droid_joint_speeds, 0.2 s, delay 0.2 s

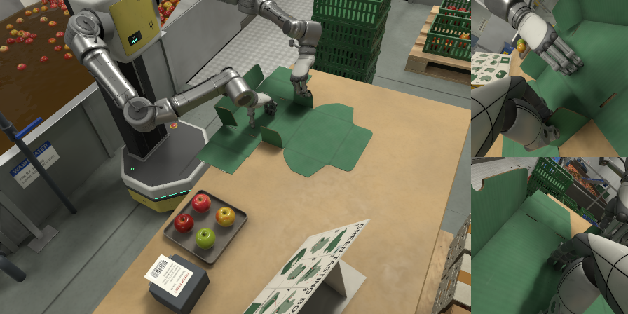R joints 56 30 -50 86 76 -65 -26, 685 -22 818, 1 0 -100, 19 98 0, 79, tips 11 3 134, 25 100 135, 6 97 135, -11 100 131. L joints 67 35 -51 63 95 -64 -67, 798 132 866, 28 -1 -96, 5 100 1, 0, tips 17 -42 134, 22 -55 135, 7 -56 135, -12 -55 132. Torso joints 670. Base. Camera 1242 -938 1812, -40 52 -75, 85 52 -10

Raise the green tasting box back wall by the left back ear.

[0.00, 0.00, 0.00, 0.01, 0.00, 0.00, 0.00, 0.18, 0.000, 0.000, 0.000, 0.000, 0.000, 0.000, 0.001, 0.007, 0.000, 0.000, 0.000, 0.000, -0.23, 0.32, 0.00, 0.80, -0.26, 0.22, 0.45, 1.00, 0.000, 0.000, 0.000, 0.000, 0.000, 0.000, -0.002, -0.005, 0.000, 0.000, 0.000, 0.000, 0.000, 0.000, 0.000, 0.00]
